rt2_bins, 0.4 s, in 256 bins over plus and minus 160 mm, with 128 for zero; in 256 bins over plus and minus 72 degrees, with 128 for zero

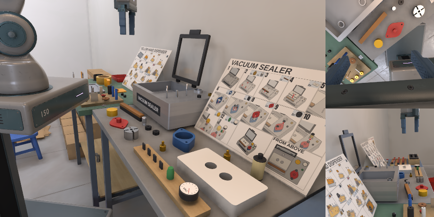R 324 252 350, 0 0 -100, 0 -100 0, 110. Camera 559 -583 337, -10 94 -32, 99 12 3

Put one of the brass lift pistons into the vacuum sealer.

0 160 83 79 128 128 130 109
